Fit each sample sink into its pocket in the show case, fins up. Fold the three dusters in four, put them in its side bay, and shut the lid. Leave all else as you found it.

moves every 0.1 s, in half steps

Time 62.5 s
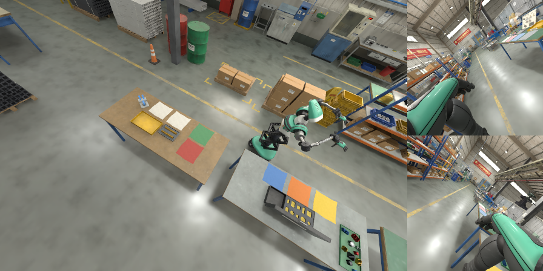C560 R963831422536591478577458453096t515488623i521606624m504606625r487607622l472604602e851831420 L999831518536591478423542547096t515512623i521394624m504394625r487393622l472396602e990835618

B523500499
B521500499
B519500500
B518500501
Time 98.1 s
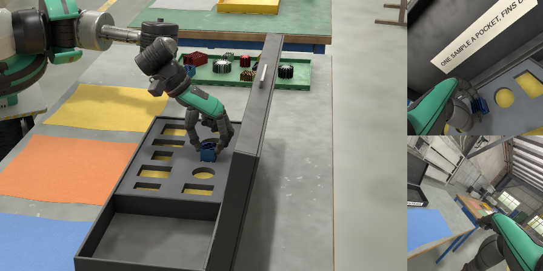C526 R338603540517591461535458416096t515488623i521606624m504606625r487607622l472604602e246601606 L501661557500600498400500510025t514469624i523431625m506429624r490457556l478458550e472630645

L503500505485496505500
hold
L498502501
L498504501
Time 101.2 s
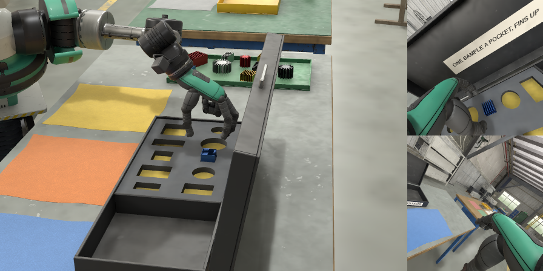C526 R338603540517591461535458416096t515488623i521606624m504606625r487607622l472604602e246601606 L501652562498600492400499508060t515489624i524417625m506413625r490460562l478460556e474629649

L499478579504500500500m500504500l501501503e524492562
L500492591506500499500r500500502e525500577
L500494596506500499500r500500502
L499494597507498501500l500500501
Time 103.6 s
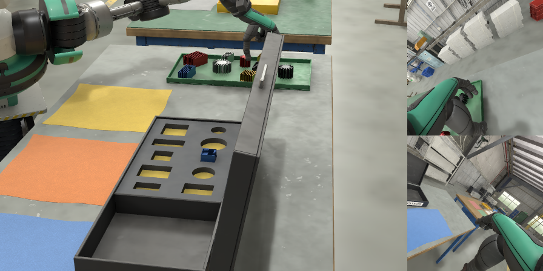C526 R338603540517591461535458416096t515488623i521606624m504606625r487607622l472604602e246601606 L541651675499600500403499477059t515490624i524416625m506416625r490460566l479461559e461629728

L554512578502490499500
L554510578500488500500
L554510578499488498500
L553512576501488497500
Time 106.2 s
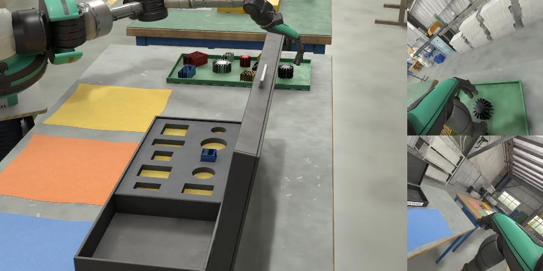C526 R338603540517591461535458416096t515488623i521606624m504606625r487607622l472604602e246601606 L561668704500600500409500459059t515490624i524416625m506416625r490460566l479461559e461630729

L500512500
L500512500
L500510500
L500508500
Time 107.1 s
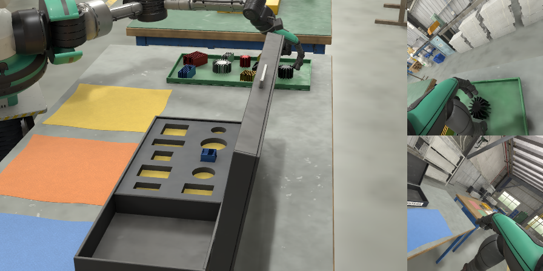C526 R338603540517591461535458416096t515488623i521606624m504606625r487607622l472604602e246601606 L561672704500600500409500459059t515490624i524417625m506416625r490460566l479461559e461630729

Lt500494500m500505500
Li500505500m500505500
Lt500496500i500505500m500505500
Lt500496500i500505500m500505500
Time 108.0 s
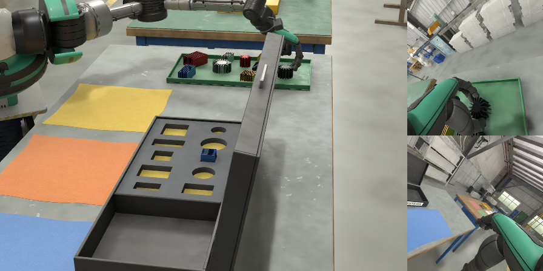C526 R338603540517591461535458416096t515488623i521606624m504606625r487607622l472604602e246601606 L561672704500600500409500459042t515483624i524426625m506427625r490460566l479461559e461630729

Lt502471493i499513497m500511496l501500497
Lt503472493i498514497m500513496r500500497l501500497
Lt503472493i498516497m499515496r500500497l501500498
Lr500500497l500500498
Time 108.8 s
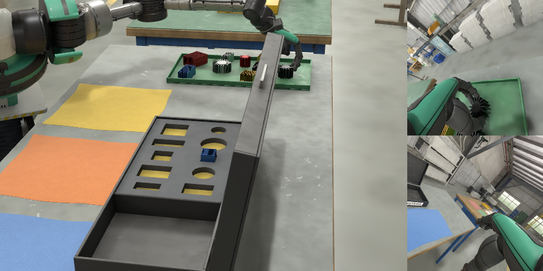C526 R338603540517591461535458416096t515488623i521606624m504606625r487607622l472604602e246601606 L561672703500600500409500459038t515481624i524428625m505428625r491460559l479461553e461630729

L498474501
L499452498
L496432496r499499499l500499499
L487426487500502500500e504496496
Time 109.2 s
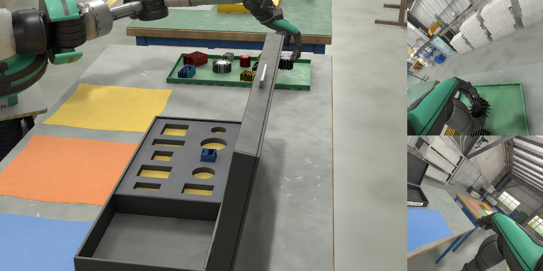C526 R338603540517591461535458416096t515488623i521606624m504606625r487607622l472604602e246601606 L561663703500600500409500459038t515481624i524428626m505428625r490459557l479459552e461629728

L472440471500506500500e502504499
L458458456500510500500r500499499l500499499e493502508
L446476444500512500500
L440484436500514500500
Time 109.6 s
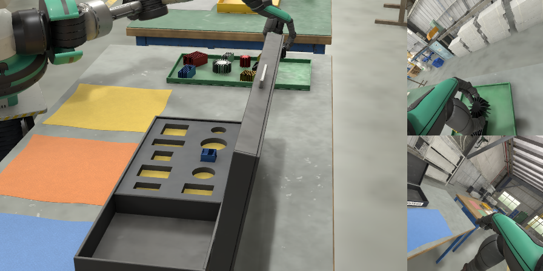C526 R338602540517591461535458416096t515488623i521606624m504606625r487607622l472604602e246601606 L552653695501600500406501465038t515481624i524428626m505428625r490458556l478458551e460629730

L436490433499516503500
L433490433499516503500
L433488433498516501500
L435488432498516501500e500504500
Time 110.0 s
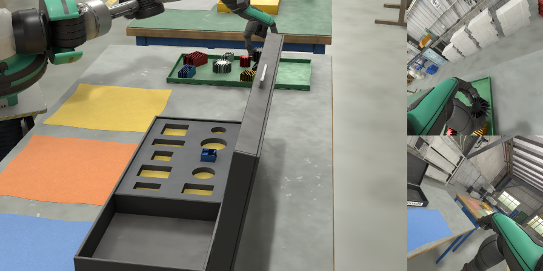C526 R338603540517591461535458416096t515488623i521606624m504606625r487607622l472604602e246601606 L538650680501600500403501476038t515481624i524428626m505428625r490458556l478458551e457629733

L435488432499516503500e506508495
L437490431499516503500
L439492430498514501500
L445492425500514500500
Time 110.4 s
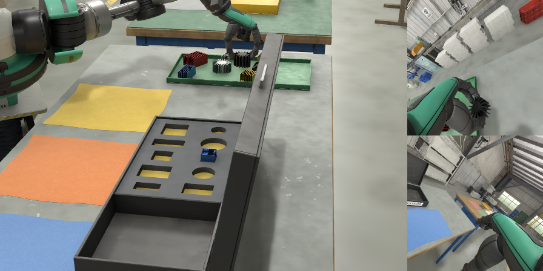C526 R338603540517591461535458416096t515488623i521606624m504606625r487607622l472604602e246600606 L524648666500600500401500487038t515481624i524428626m505428625r490458556l478458551e458630731

L454492420501516502500
L463496416499516503500
L470498412498514501500
L471498410500514500500
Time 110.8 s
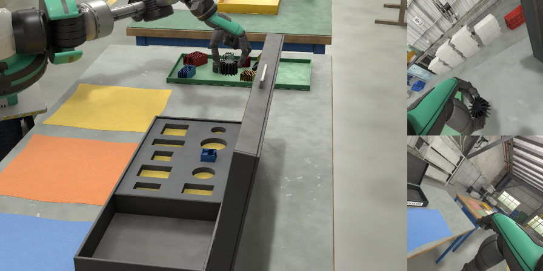C526 R338603540517591461535458416096t515488623i521606624m504606625r487607622l472604602e246600606 L516647648500600500400500498038t515481624i524428626m505428625r490458556l478458551e465628723

L473498409500514500500
L474498410500514500500
L474498410500514500500
L474498410498514501500
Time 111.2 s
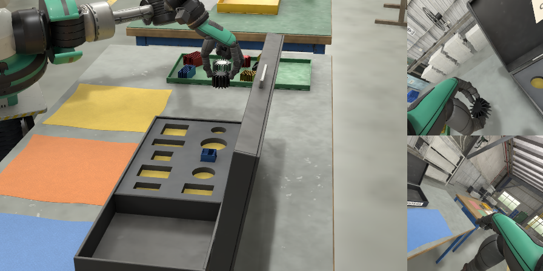C526 R338603540517591461535458416096t515488623i521606624m504606625r487607622l472604602e246600606 L510647628500600501400500508038t515481624i524428626m505429625r490458556l478458551e474628710

L473500409498514501500i498515496m501512497r500499500
L474498410500514500500
L474498410499514498500
L475498410499514498500e516498428
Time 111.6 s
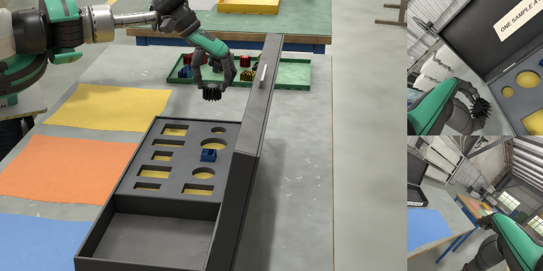C526 R338603540517591461535458416096t515488623i521606624m504606625r487607622l472604602e246600606 L504647608500600500402500519038t515481624i524428625m506428625r490457556l478458551e479629693

L482500409500514500500
L488498408498514501500
L492502408498514501500
L497502408497514499500
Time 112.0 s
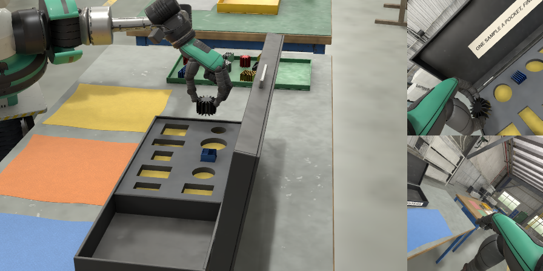C526 R338603540517591461535458416096t515488623i521606624m504606625r487607622l472604602e246601606 L501647588499600500404499529038t515481624i525428625m506428625r490457556l478458551e481628676

L499502407497514499500
L499500407499514498500
L499500407499512498500
L497500408497512499500e477490427
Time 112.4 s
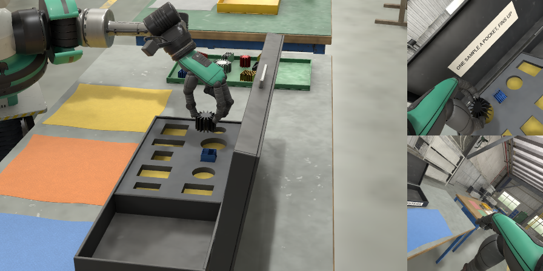C526 R338603540517591461535458416096t515488623i521606624m504606625r487607622l472604602e246601606 L500648568499600500408499538038t515481624i525428625m506428625r490457556l478458551e478628658

L499500407498514501500e471486427
L500502409498514501500
L500506413497512499500
L500516427497510499500
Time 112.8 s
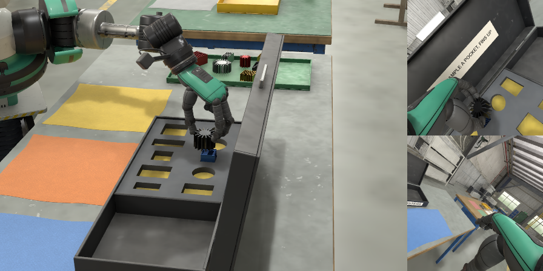C526 R338603540517591461535458416096t515488623i521606624m504606625r487607622l472604602e246600606 L500649548498600500412498547038t515481624i525428625m506428625r490457556l478458551e470626641

L499532453497506499500
L501544479
L504544496499502498500
L503530501
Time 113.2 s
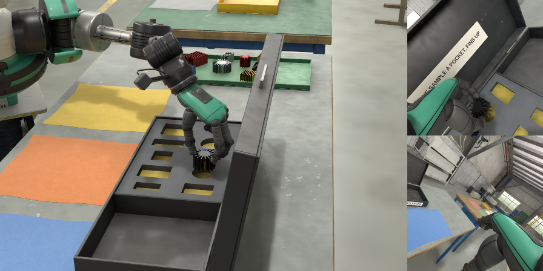C526 R338603540517591461535458416096t515488623i521606624m504606625r487607622l472604602e246600606 L500657541499600500414499550038t515481624i525428625m506428625r490457556l478458551e467629636

L501514502
hold
hold
hold
hold
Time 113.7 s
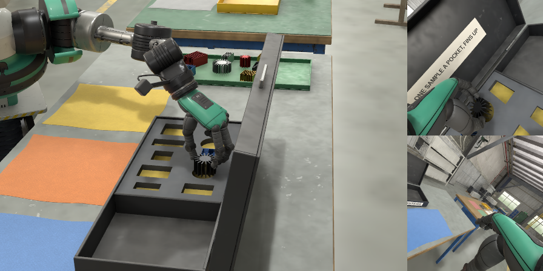C526 R338603540517591461535458416096t515488623i521606624m504606625r487607622l472604602e246600606 L500659541499600500414499550038t515481624i525428625m506428625r490457556l478458551e467630637

L499502503497500499500
L497504504
L499504503
L501504502
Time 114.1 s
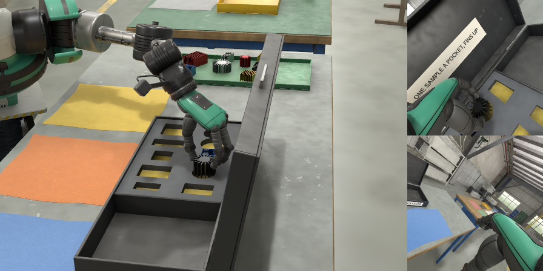C526 R338603540517591461535458416096t515488623i521606624m504606625r487607622l472604602e246600606 L500659542499600498414500551038t515481624i525428625m506428625r490457556l478458551e468630638

L501506502
L501508502
L500500500
hold
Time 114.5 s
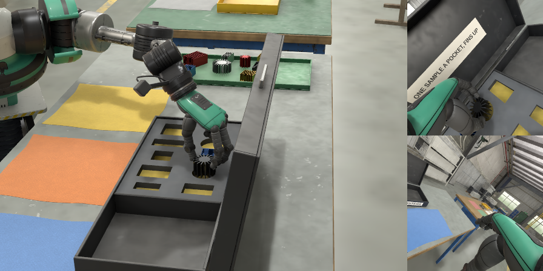C526 R338603540517591461535458416096t515488623i521606624m504606625r487607622l472604602e246600606 L499659542500600498414501551038t515481624i525428625m506428625r490457556l478458551e468630638

hold
L501500502
hold
Lt504471492i497516496m500512496
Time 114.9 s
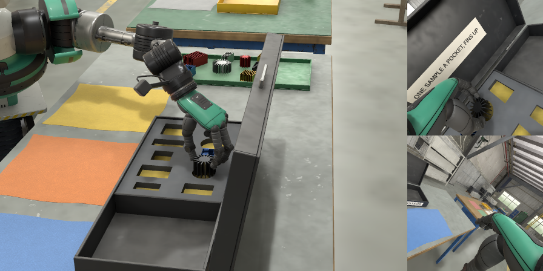C526 R338603540517591461535458416096t515488623i521606624m504606625r487607622l472604602e246600606 L500659542499600498414500550038t515481624i525428625m506428625r490457556l478458551e468630638

hold
L500498500
L497496499
hold
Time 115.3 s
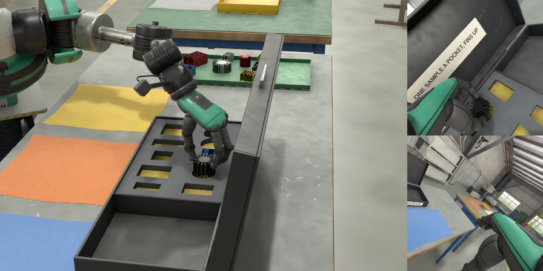C526 R338603540517591461535458416096t515488623i521606624m504606625r487607622l472604602e246600606 L499659542499600499414500550038t516481624i524428625m506429625r490457556l478458551e468630638

hold
L500500500
L500502500
L498504501
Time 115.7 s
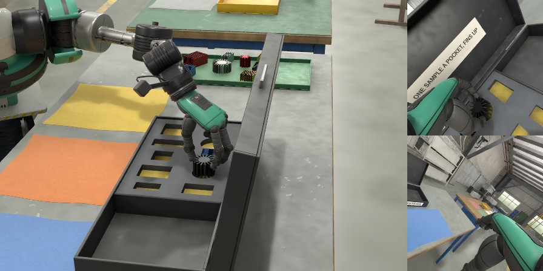C526 R338603540517591461535458416096t515488623i521606624m504606625r487607622l472604602e246600606 L499660542499600499414500550038t516481624i524428625m506429625r490457556l478458551e468630638

L498506501
L501506502
L501506502
L500506500
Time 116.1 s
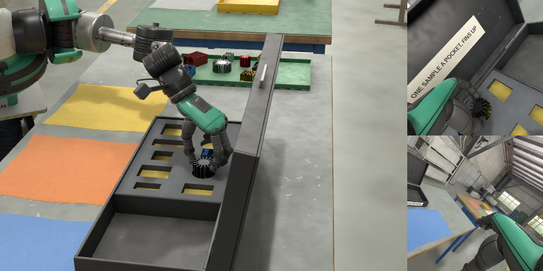C526 R338603540517591461535458416096t515488623i521606624m504606625r487607622l472604602e246600606 L499661542499600498414500550038t516481624i524428625m506429625r490457556l478458551e468631638

L500506500t501471492
L500506500
L500506500
hold
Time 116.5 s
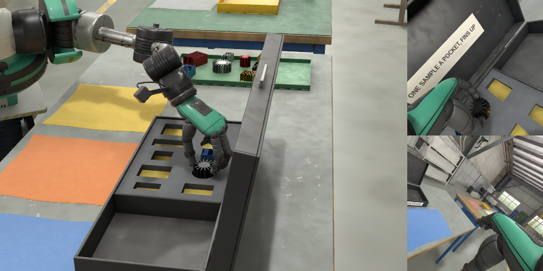C526 R338603540517591461535458416096t515488623i521606624m504606625r487607622l472604602e246600606 L499663541499600498414500550038t515481624i524428625m506429625r490457556l478458551e468632638

hold
Lt502473493i497514497m500510497
Lt501488498i499506499m500505499
Lt500501500i501500500m501500500
Lt500501500i500499500m500499500
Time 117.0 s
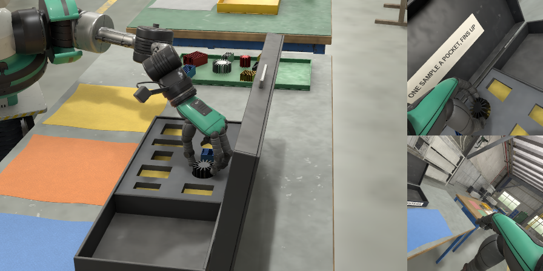C526 R338603540517591461535458416096t515488623i521606624m504606625r487607622l472604602e246600606 L499663541499600498414500550041t515483625i525427626m506428625r490457556l478458551e468632638

Lt500501500i500498500m500498500
Lt500501500i500498500m500498500
Lt500503500i500496500m500496500
Lt500505500i500494500m500493500r500502503l500502504
Lt500504500r500502506l500501503
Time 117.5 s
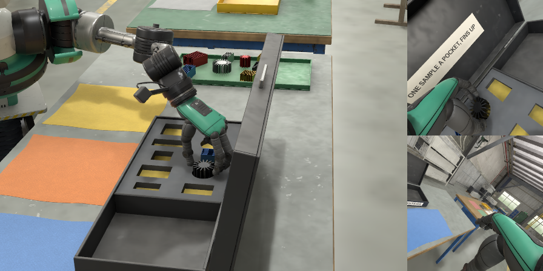C526 R338603540517591461535458416096t515488623i521606624m504606625r487607622l472604602e246600606 L499663541499600498414500550051t515487625i524421626m506421625r490458558l478459553e468632638

Lt500502500r500502506l501502506
Li499499500r500500502l501501503
Lt500499500r500500502l500500503
Lr500500502l500500502
hold
Lr500500502l500500501
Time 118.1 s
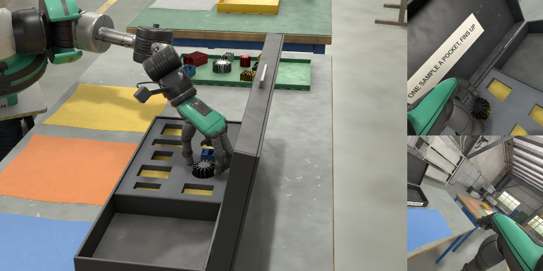C526 R338603540517591461535458416096t515488623i521606624m504606625r487607622l472604602e246600606 L499663541499600498414500550053t515487625i523419626m506419625r490459564l478461558e468632638

Lt500501500i500499500m500499500r500500502l500500501
L498484501t500507500i500493500m500493500
L499464503t500508500i500492500m500492500
L500446509499498498500
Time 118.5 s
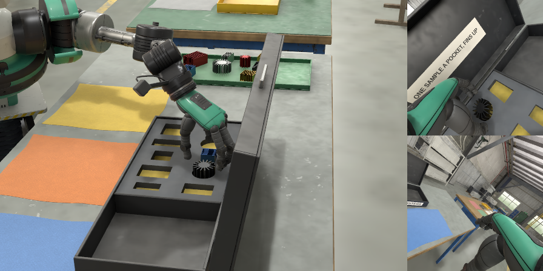C526 R338603540517591461535458416096t515488623i521606624m504606625r487607622l472604602e246600606 L499658542499600498414500550067t515494625i523412626m506412625r490459566l478461559e468631638

L499438521t500503500
L500452545500498500500
L501474571501496502500
L504492589501494502500e540506581
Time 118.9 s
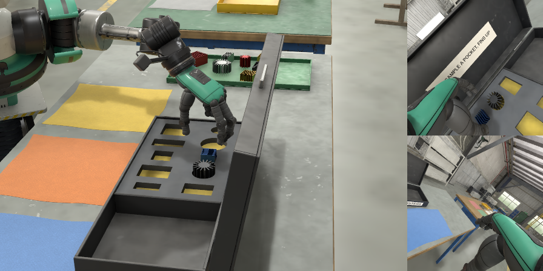C526 R338603540517591461535458416096t515488623i521606624m504606625r487607622l472604602e246600606 L499649553500600498412501548070t515496625i523411626m506411625r490459566l478461559e472629645

L502498595502494499500e536504587
L500500596502494499500e530502588
L500498596503494501500
L500500596504494503500
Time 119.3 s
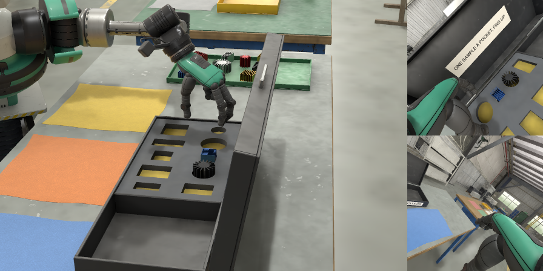C526 R338603540517591461535458416096t515488623i521606624m504606625r487607622l472604602e246601606 L500649574501600499410502544070t515496625i523411626m506411625r490459566l478461559e479629664

L500500596501494502500
L503500597501494502500
L503498597503494501500
L505498596503494501500
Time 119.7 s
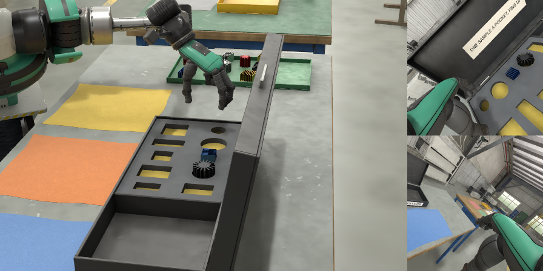C526 R338603540517591461535458416096t515488623i521606624m504606625r487607622l472604602e246601606 L500649594501600499408501540070t515496625i523411626m506411625r490459566l478461559e481630683

L507498595501494502500
L511500595501494502500
L516500595503494501500
L517500594503494501500
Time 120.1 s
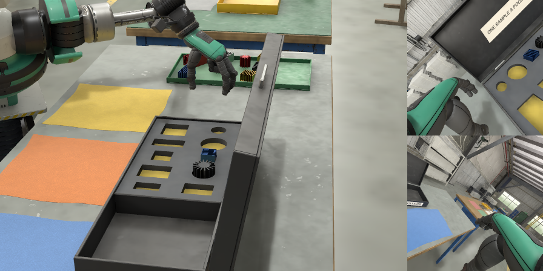C526 R338603540517591461535458416096t515488623i521606624m504606625r487607622l472604602e246601606 L503649615501600500407501536070t515496625i523411626m506411625r490459566l478461559e477628702

L516500592501494502500
L516500592500494500500e458496581
L517498594500494500500e453502577
L517498594501494502500e450504571
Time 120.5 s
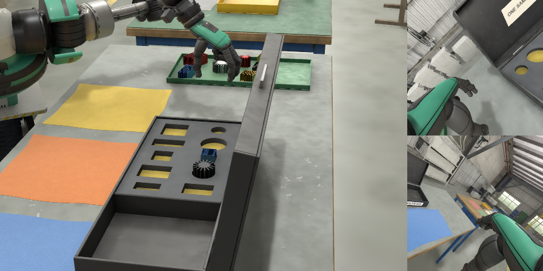C526 R338603540517591461535458416096t515488623i521606624m504606625r487607622l472604602e246601606 L507649635501600500405501531070t515496625i523411626m506411625r490459566l478461559e468627720

L517500594501494502500e448506566
L517500594500494500500
L517500594500494500500
L522500590500494500500
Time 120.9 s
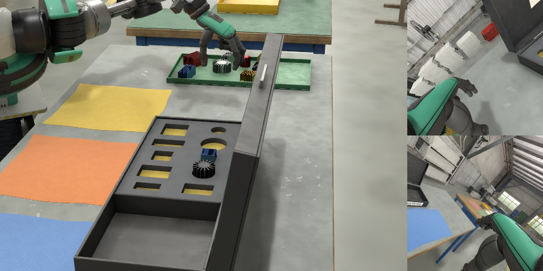C526 R338603540517591461535458416096t515488623i521606624m504606625r487607622l472604602e246600606 L511649655501600499404501527070t515496625i523411626m506411625r490459566l478461559e455629734

L527502587
L535506585
L542510584e464514522
L547510582e472516516
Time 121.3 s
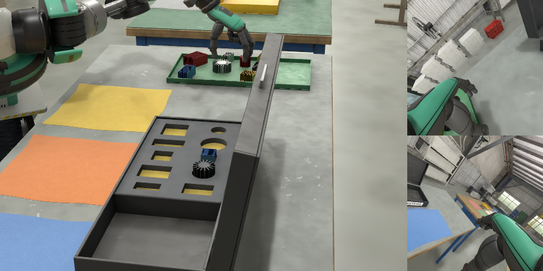C526 R338603540517591461535458416096t515488623i521606624m504606625r487607622l472604602e246600606 L519651673500600499403501526070t515496625i523411626m506411625r490459566l478461559e445631742

L548512579e480512510
L550510578502502499500
L551510580
L551512580500502500500
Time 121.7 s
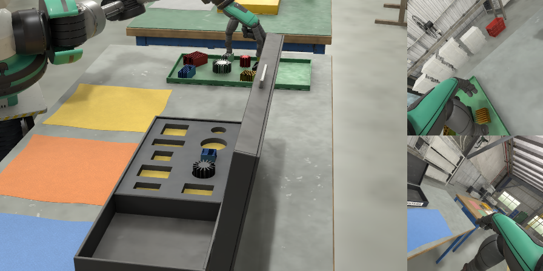C526 R338602540517591461535458416096t515488623i521606624m504606625r487607622l472604602e246601606 L530653690500600500404500527070t515496625i523411626m506411625r490459566l478461559e442633744

L551512580500502500500
L550512578
L549512576502502499500e513510494
L542516566
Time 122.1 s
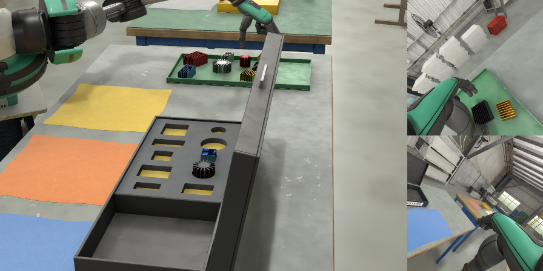C526 R338602540517591461535458416096t515488623i521606624m504606625r487607622l472604602e246601606 L541656707500600500404500529070t515496625i523411626m506411625r490459566l478461559e443634743

L531524549
L519532529
L507530510
L501522502
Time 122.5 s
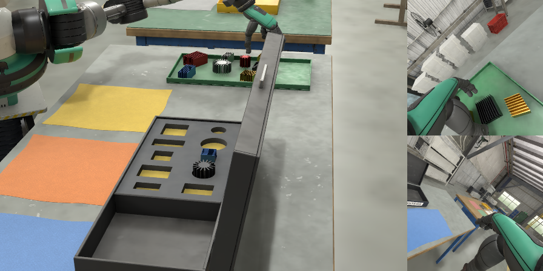C526 R338603540517591461535458416096t515488623i521606624m504606625r487607622l472604602e246600606 L544662712500600500404500529070t515496625i523411626m506411625r490459566l478461559e444636742

hold
L497500499500502500500
hold
hold
L500500500
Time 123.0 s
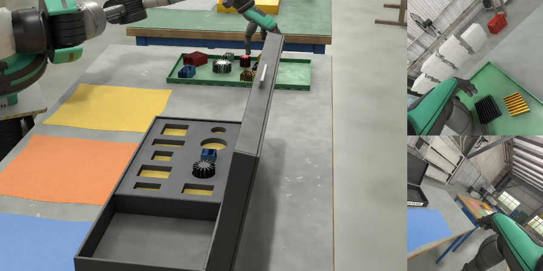C526 R338603540517591461535458416096t515488623i521606624m504606625r487607622l472604602e246600606 L544662712500600500405500530070t515496625i523411626m506411625r490459566l478461559e443636743

L502504499
L502508499
L502510499
L502510499
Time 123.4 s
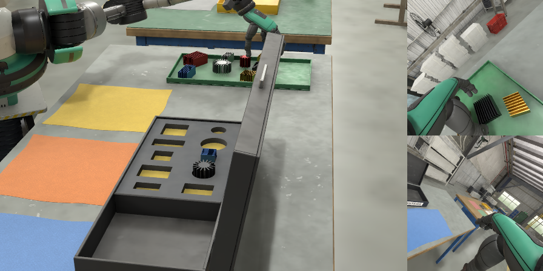C526 R338603540517591461535458416096t515488623i521606624m504606625r487607622l472604602e246600606 L544664712500600500405500530070t515496625i523411626m506411625r490459566l478461559e443636743

L502510499
L502510499
L502510499
L502510499
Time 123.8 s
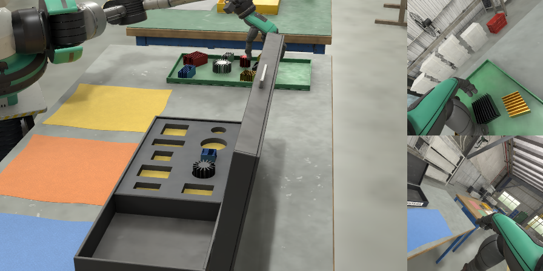C526 R338603540517591461535458416096t515488623i521606624m504606625r487607622l472604602e246600606 L545667712500600500405500530070t515496625i523411626m506411625r490459566l478461559e443637743

L502510499
L500510500
L500512500
L500512500498502501500
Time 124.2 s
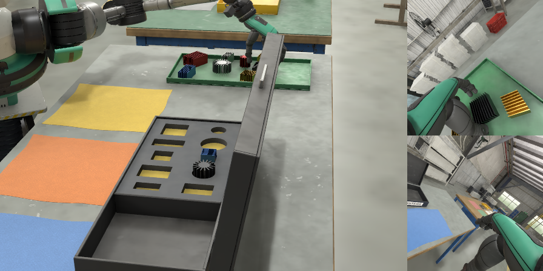C526 R338603540517591461535458416096t515488623i521606624m504606625r487607622l472604602e246600606 L545669711500600500405500530070t515496625i523411626m506411625r490459566l478461559e443637743

L500510500
L500510500500500500500
L500510500
L500510500
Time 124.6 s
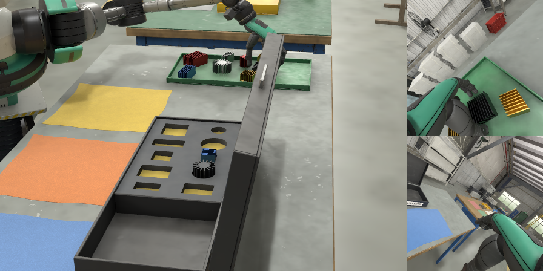C526 R338603540517591461535458416096t515488623i521606624m504606625r487607622l472604602e246600606 L545672711500600500405500530070t515496625i523411626m506411625r490459566l478461559e443638743

L500510500
L500508500
hold
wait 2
Lt500496500i500504500m500505500
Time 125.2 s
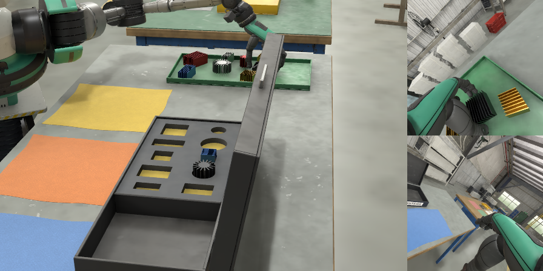C526 R338603540517591461535458416096t515488623i521606624m504606625r487607622l472604602e246600606 L545673711500600500405500530070t515496625i523411626m506411625r490459566l478461559e443638743

hold
Lt500496500i500504500m500505500
Lt500496500i500504500m500505500
Lt500496500i500504500m500505500
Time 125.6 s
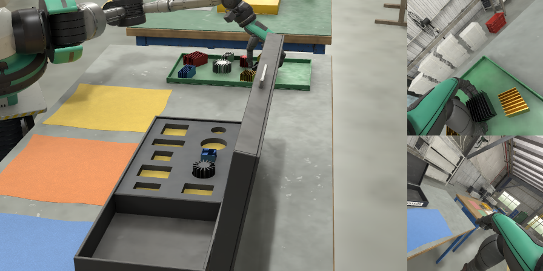C526 R338603540517591461535458416096t515488623i521606624m504606625r487607622l472604602e246600606 L545673711500600500405500530059t515491625i523416626m506417625r490459566l478461559e443638743

Lt500496500i500504500m500505500
Lt500496500i500505500m500505500
Lt500501500i500505500m501500500
Li501500500m500501500
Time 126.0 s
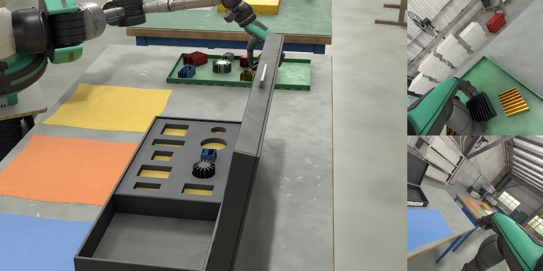C526 R338603540517591461535458416096t515488623i521606624m504606625r487607622l472604602e246600606 L545673711500600500405500530054t515490625i523421626m506421626r490459566l478461559e443638743

Lt500491500i500502500m500504499l501500500
Lt501482498i499506499m500508498r500500497l501500498
Lt502476496i499511498m500511497
Lt501479496r500500497l501500497
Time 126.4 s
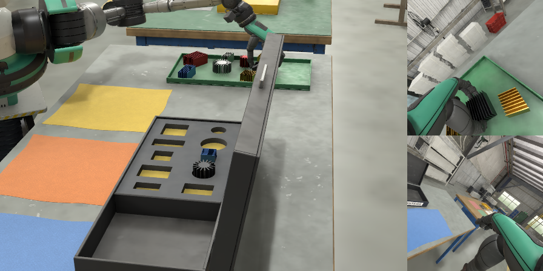C526 R338603540517591461535458416096t515488623i521606624m504606625r487607622l472604602e246600606 L545673711500600500405500530051t515487625i524421625m506421625r490459563l479460557e443638743

Lt501478496i499513498m500513497r500500497
Ll500500498
Li499512498r500500497l500500498
hold
L500488500m499512497r500499497l500499498
